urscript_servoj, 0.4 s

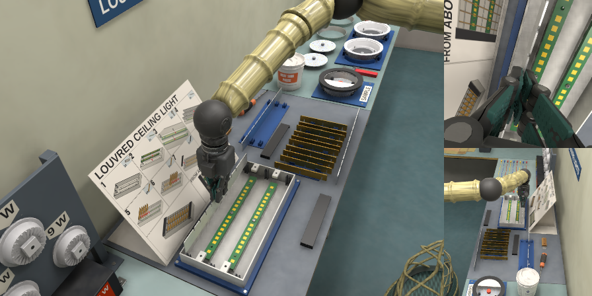R joints 98 9 70 79 102 70 -16, 799 152 90, 1 4 -100, -99 13 -1, 1. Torso joints 606. Camera 515 742 812, 31 -69 -66, -94 -34 -8
servoj([1.7134, 0.1562, 1.2139, 1.3869, 1.7855, 1.2298, -0.2733])
rq_move(252)
set_torso([0.606])

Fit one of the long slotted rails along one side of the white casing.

servoj([1.7071, 0.1375, 1.1990, 1.3688, 1.7825, 1.2455, -0.2751])
rq_move(255)
